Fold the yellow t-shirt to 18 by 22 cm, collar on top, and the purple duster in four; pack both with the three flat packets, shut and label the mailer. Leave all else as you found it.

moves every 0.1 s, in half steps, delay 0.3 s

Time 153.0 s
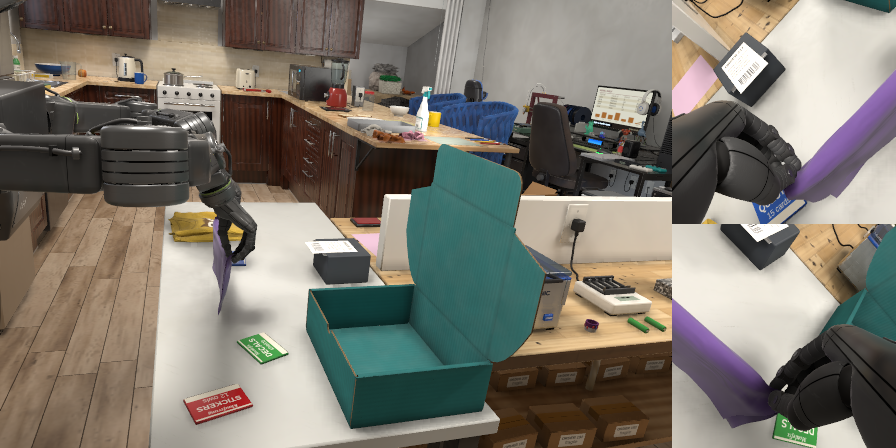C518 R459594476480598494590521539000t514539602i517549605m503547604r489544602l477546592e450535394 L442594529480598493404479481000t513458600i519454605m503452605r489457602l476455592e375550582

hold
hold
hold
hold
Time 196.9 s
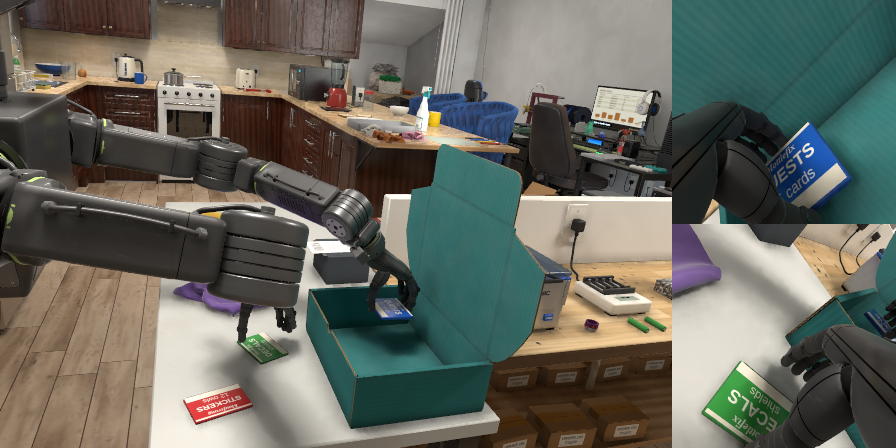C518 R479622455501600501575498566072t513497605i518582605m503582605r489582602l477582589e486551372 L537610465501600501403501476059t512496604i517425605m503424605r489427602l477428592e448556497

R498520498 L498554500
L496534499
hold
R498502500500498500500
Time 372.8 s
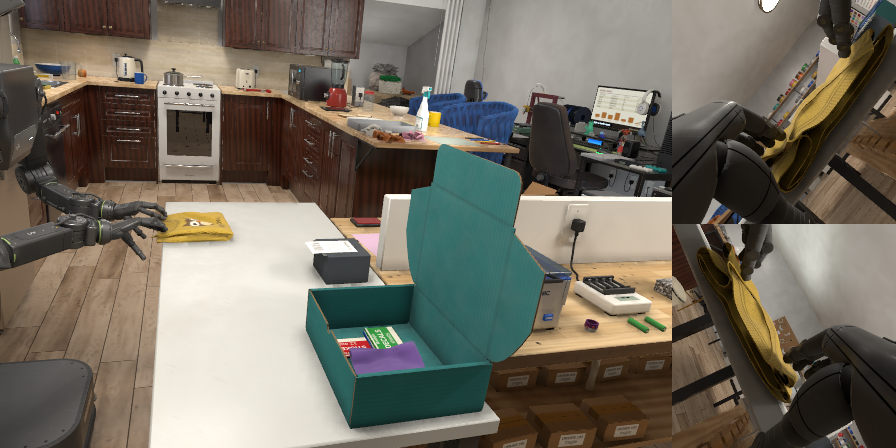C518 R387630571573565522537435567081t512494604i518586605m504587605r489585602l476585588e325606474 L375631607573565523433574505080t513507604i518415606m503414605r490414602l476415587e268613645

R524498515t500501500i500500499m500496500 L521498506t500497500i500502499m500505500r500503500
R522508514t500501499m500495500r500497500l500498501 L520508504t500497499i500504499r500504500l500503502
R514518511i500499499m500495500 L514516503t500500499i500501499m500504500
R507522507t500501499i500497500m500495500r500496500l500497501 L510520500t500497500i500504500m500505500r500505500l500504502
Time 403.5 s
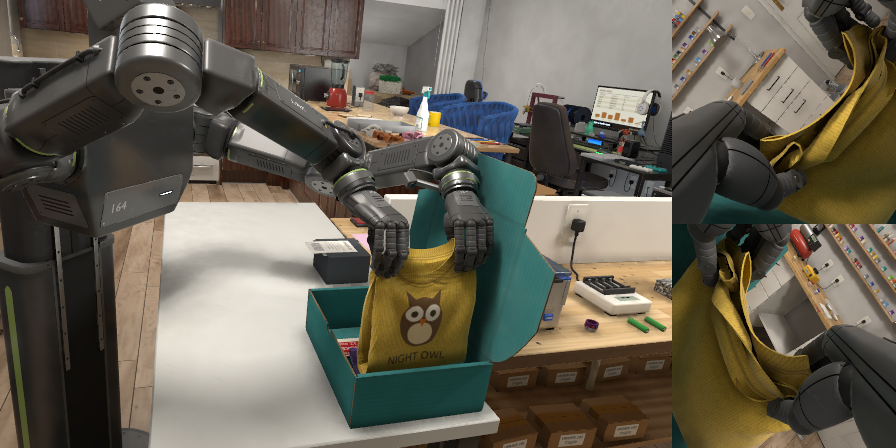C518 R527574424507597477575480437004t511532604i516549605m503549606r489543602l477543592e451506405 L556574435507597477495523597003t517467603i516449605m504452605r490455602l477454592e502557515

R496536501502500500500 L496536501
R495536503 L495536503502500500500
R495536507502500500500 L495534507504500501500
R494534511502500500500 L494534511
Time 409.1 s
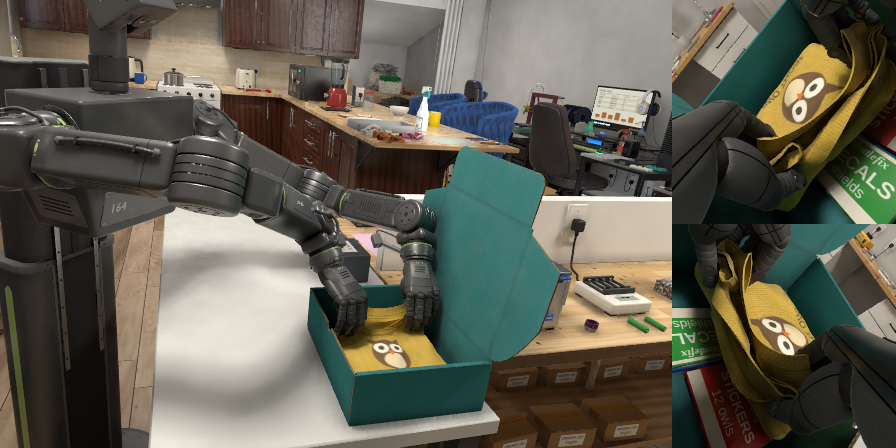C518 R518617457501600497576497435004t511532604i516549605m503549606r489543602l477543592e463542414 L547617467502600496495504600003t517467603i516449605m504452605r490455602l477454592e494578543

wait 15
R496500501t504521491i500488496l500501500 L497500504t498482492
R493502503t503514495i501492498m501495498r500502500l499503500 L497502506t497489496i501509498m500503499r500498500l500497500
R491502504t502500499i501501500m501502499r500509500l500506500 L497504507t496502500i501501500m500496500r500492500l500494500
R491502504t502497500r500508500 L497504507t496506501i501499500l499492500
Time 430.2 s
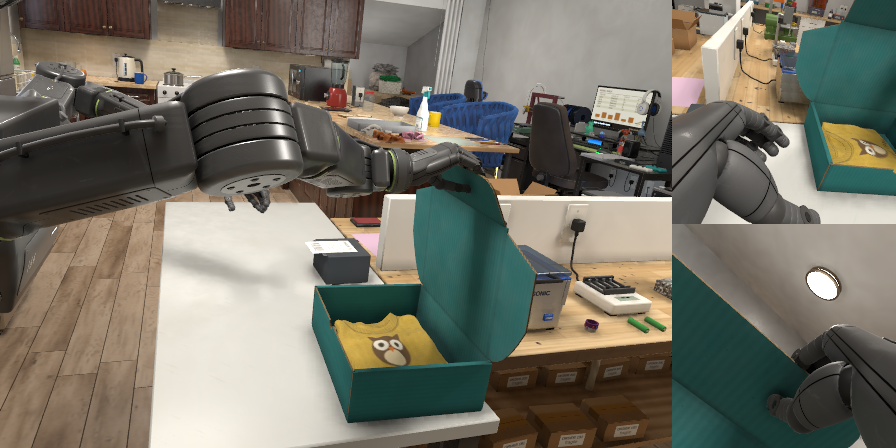C518 R557543444581555521553416514000t513536602i518548605m503548604r490548603l476554592e484519362 L463575497540564434414500448059t512496605i518425606m503425605r489425602l477424591e355530528

R502510498500502500500
hold
hold
Rt501505498i499492496m500497498r500496498l501497500
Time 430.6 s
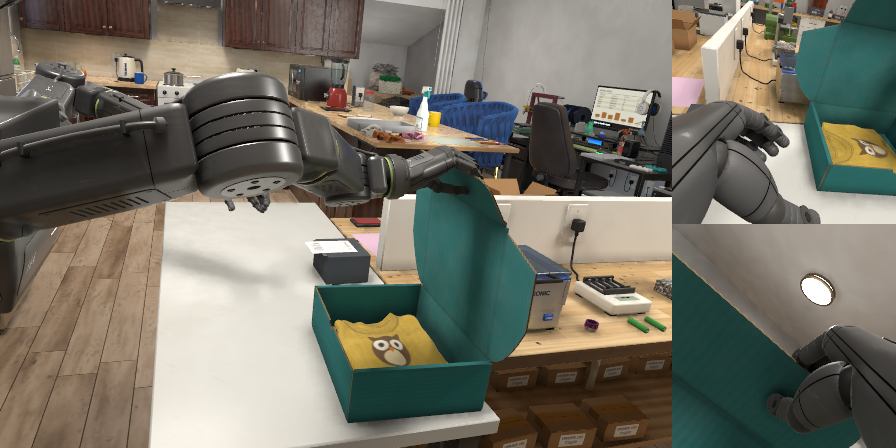C518 R557544444582552522550415514000t513536602i518548605m503548605r490548603l476554592e484519362 L463575497540564434414500448059t512496605i518425606m503425605r489425602l477424591e355530528

R502506498t501511496i499489495m500495498r501495498
R499506496502500498500t501512495i499489495
R493508495503500494500t502512495i500489495r501495498l501497499
R493512495504502491500
R496514497504502489500l500497499
R500518498505502487500
R502522498505502487500
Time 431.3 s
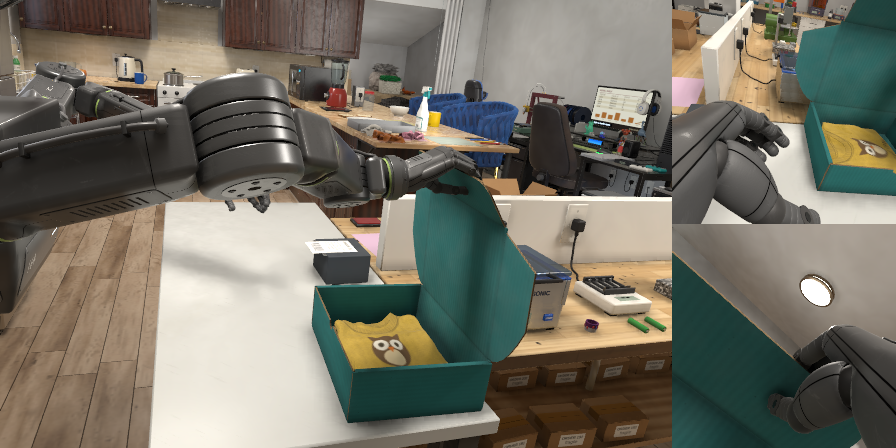C518 R556544444583551522549414514000t513536602i517547604m503547604r490548602l477553592e484520362 L463575497539564434414500448059t512496605i518425606m503425605r489425602l477424591e355530528

R504524499505502485500
R504526499505500483500
R504530499506500481500i499488495m501495497
R504532499506500479500
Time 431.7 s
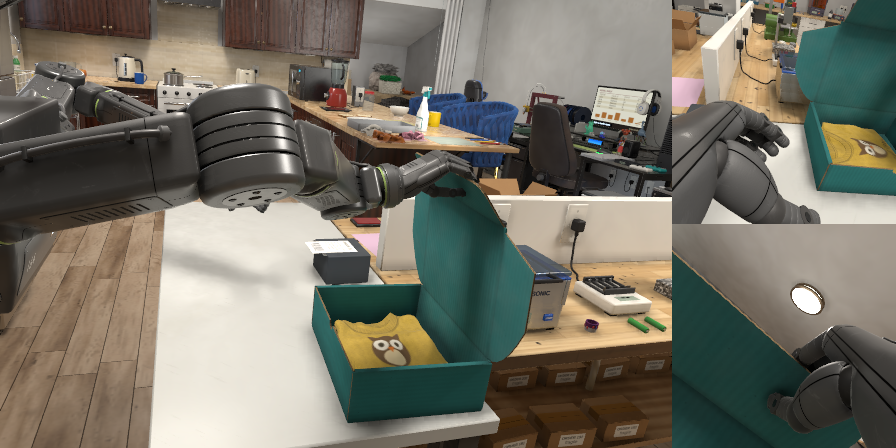C518 R555545443587544523542410511000t513537602i518547604m503548604r490548602l477552591e485523363 L463575497540564434414500448059t512496605i518425606m503425605r489425602l477424591e355530528

R504532499506502479500e508550514
R502530498506502479500e508556512
R502530498506500477500e506558509
R500530498506500477500e505556515
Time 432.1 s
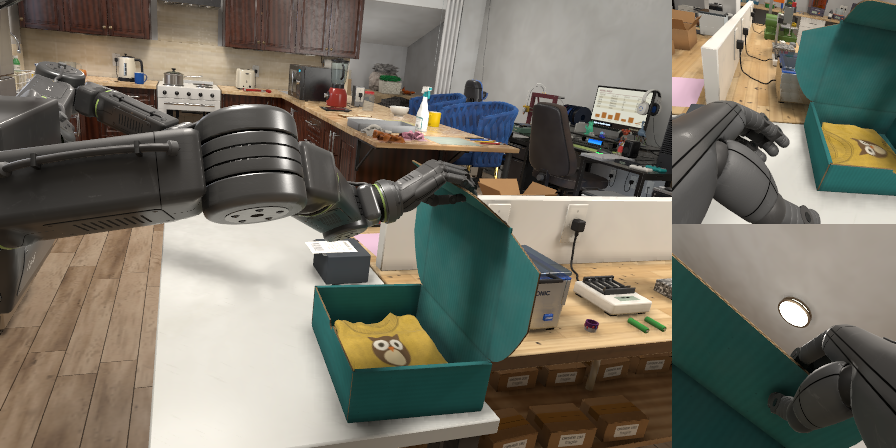C518 R556548443591534524533406509000t513537602i519547604m504548604r490548602l477551591e486527364 L463575497540564434414500448059t512496605i518425606m503425605r489425602l477424591e355530528

R500530498506500477500e504560513
R500530498506500477500e504564513
R502530498506500479500e500566512
R502526498506502481500e498564512
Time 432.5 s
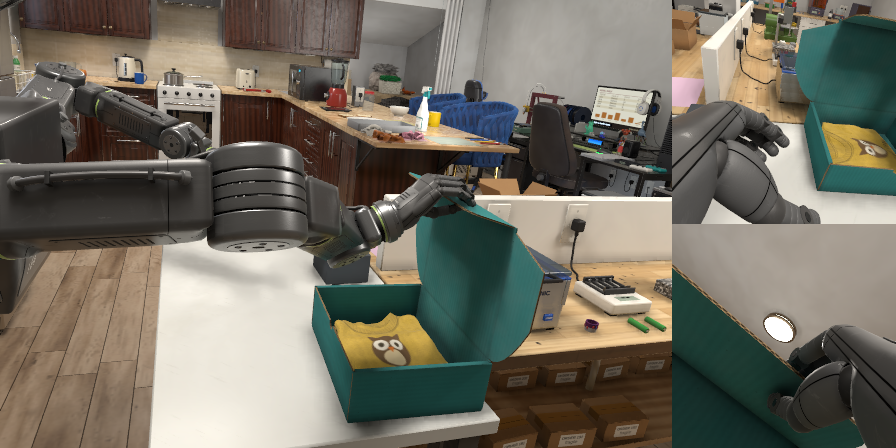C518 R556552443595519525519402505000t513537602i519547604m504548604r490547602l477550591e487537366 L463575497540564434414500448059t512496605i518425606m503425605r489425602l477424591e355529528

R502524498505502487500e497558507
R502520498502502490500i498487494e497544507
Re497530504
R502510498500500498500
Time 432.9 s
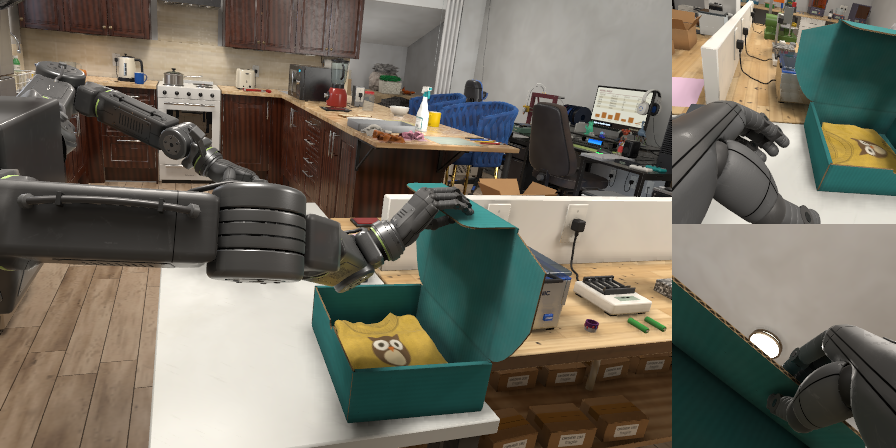C518 R556554443596508526508400502000t513536603i519547604m504548604r490547602l477550591e487544367 L463575497540564434414500448059t512496605i518425606m503425605r489425602l477424591e355529528

hold
hold
hold
R500502498499502504500t501510496i499491496m500497499r500497499
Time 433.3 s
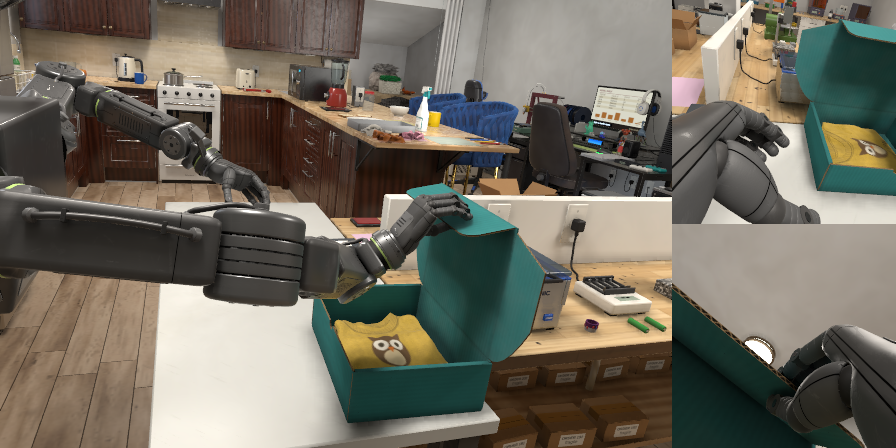C518 R556556444597503526503400501000t513535603i518546604m504547604r490547602l477550591e487550367 L463575497539564434414500448059t512496605i518425606m503425605r489425602l477424591e355529528

R498498498499502508500t500503499i500497499m500499500r500499500e500500490
R496496497498502510500t500499500i500501500m500501500r500501500l500501500e501502486
R495494495496500509500
R495494495496500509500r500501500e502508480
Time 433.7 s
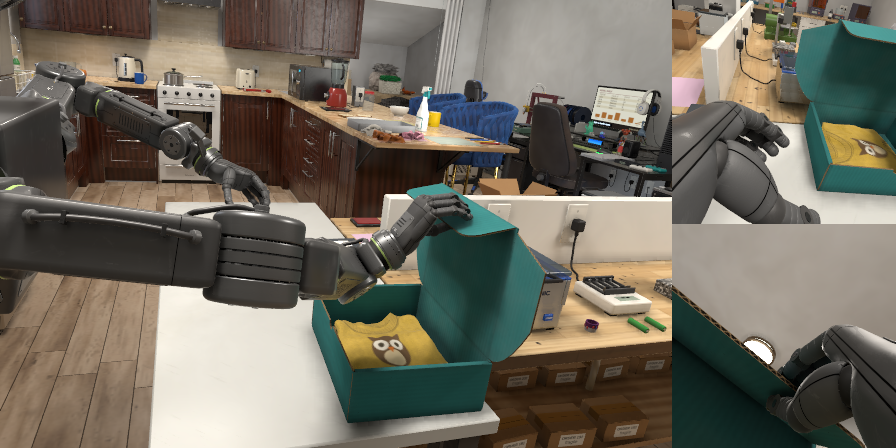C518 R556556444597504526504400501000t513535603i518546604m504547604r490547602l477550591e487550367 L463575497540564434414500448059t512496605i518425606m503425605r489425602l477424591e355529528

R495492495498500510500
R495494495498502510500t500497500i500502500m500502500r500502499l500504500e501510486
R495492495498502510500t500495501m500503500r500504499
R495492495496500509500t500488501i500510500m500510500r500512499l500509500e501510486
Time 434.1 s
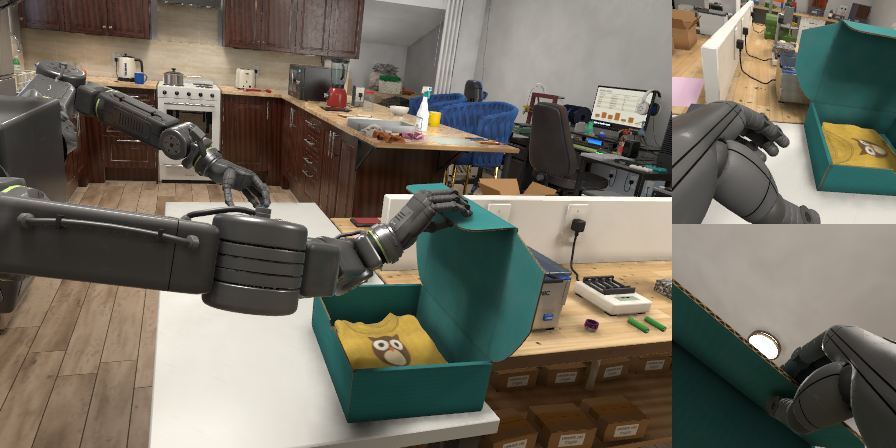C518 R555555443596509526509400502002t513534603i518549605m504550604r490549603l477551591e487550364 L463575497539564434414500448059t512496605i518425606m503425605r489425602l477424591e355529528

R495492495496500509500t500494501i500505500m500506500r500506500l500503500e501510486
R495492495496500509500t500490501i500510500m500510500r500509500l500507501e500512488
R493490495498502510500t500495501r500501500l500502500e500510490
R493490495499500508500t500490500i499511499m500508500r500506500l499508500e500508490
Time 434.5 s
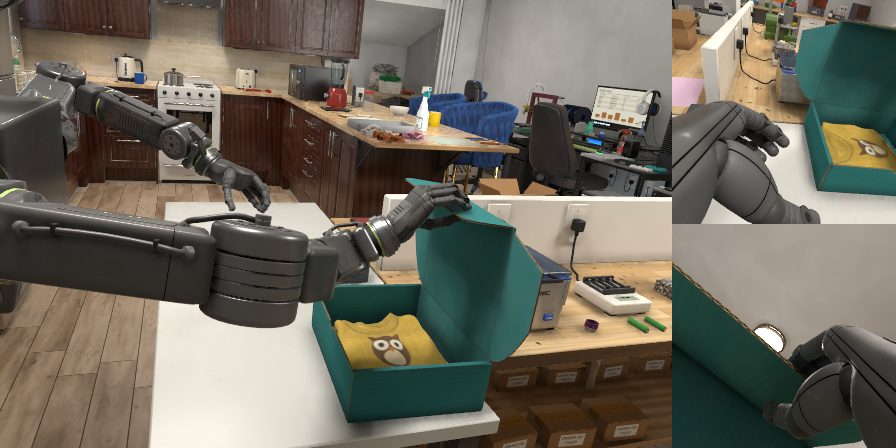C518 R554554443596514525514401504017t513527604i518556605m504557605r490557602l477557591e487550361 L463575497539564434414500448059t512496605i518425606m503425605r489425602l477424591e355529528

R493490495499500508500t500495500i500502500m500501501r500501500l500504500e500508490
R493488495499500508500t500491500i500504501m500504501r500506500l500507500e500506490
R493488495499500508500t500490500i500505501m500506500r500508500l500510500e500508492
R495492495499500506500i500505500l501509499
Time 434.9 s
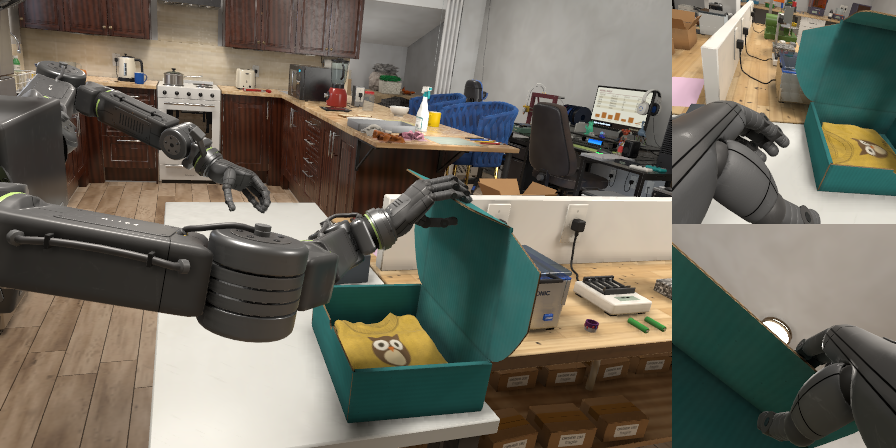C518 R554553443595520525519402505035t513519604i518566605m504565605r490563602l476564592e487552359 L464575498539564434414500448059t512496605i518425606m503425605r489425602l477424591e355529528

Rl502506499
Rl501502499
R498498498l500499500
Rl499497501
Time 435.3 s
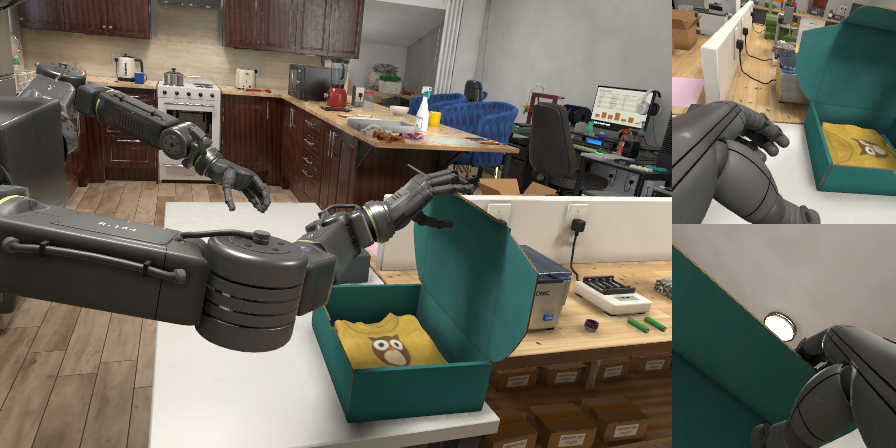C518 R553551443594524525523403506050t513508604i518571605m504571605r489571602l477576591e487553357 L463575497539564434414500448059t512496605i518425606m503425605r489425602l477424591e355529528

hold
hold
R485494491501500504500e498508487 L514494501
R472488487504498509500e496522477 L529490506
R455480477508496514500l500499500e494530464 L553484510
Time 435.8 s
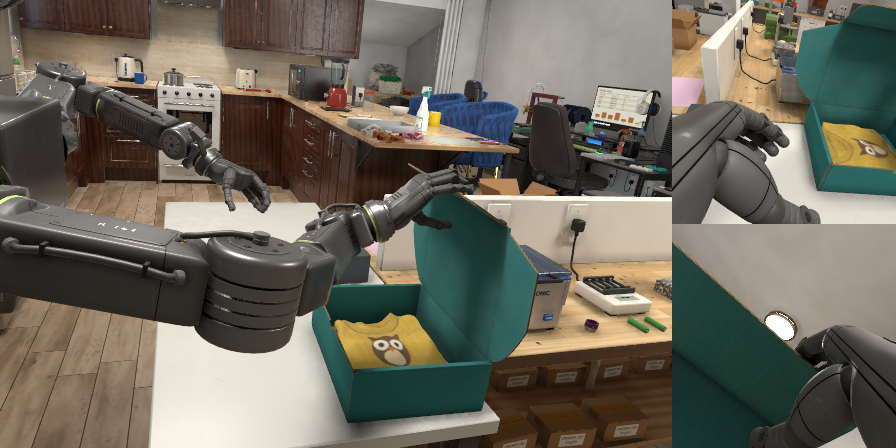C518 R553551443594524525524403506051t513508604i518571605m504572605r490571602l477574592e487553357 L463575497539564434414500448059t512496605i518425606m503425605r489425602l477424591e355529528

R447476470511494518500e491540460 L568478515
R452478464512494525500e490538457 L574476516
R467484461513494527500e490530457 L572476516500498500500
R481488458515492529500e492512456 L569476513
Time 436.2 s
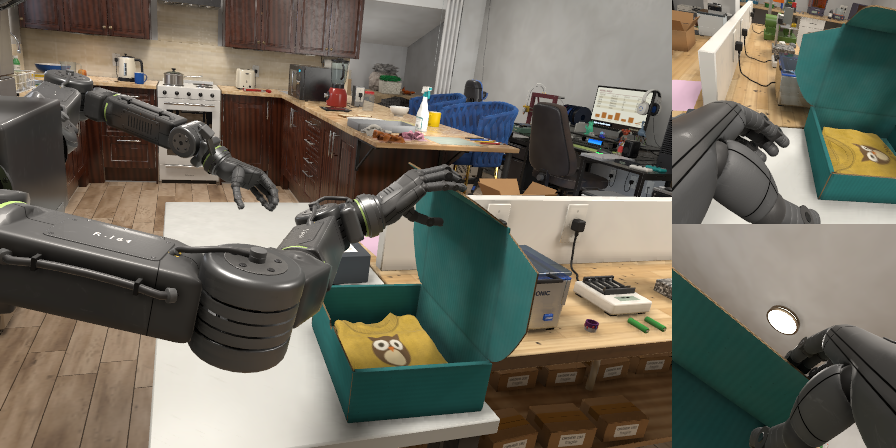C518 R548550441592529526529404504051t513508604i518571605m504572605r490571602l477573592e487555354 L469574499539564434414499448059t512496605i518425606m503425605r489425602l477424591e358533530

R490494453516492532500 L565476512
R497494449516492534500 L561476511500498498500
R501496443516492534500 L557478511
R503496440516492534500 L555478510
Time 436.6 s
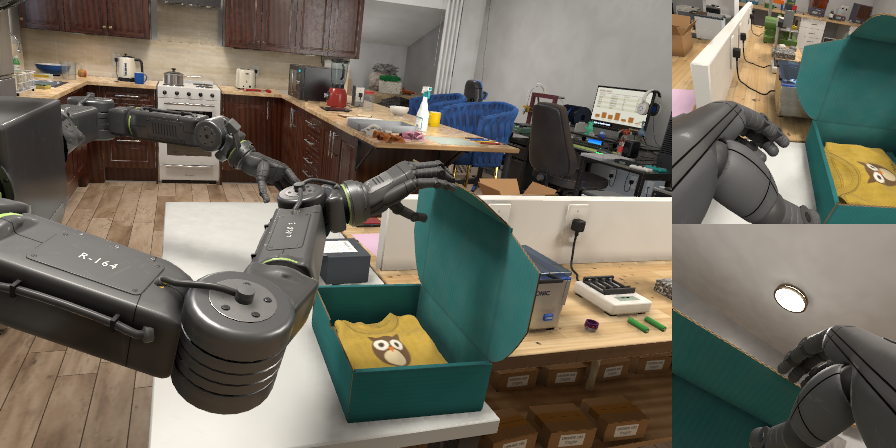C518 R542548434584542534546411498051t513508604i518571605m504572605r489571602l477573592e485560344 L483570502539564434414499448059t512496605i518425606m503425605r489425602l477424591e371547533

R506498436516492534500 L555478510
R510498435516492536500e485482440 L555478510
R514498436516492536500e483476438 L555478510
R516496438516492534500 L555480510
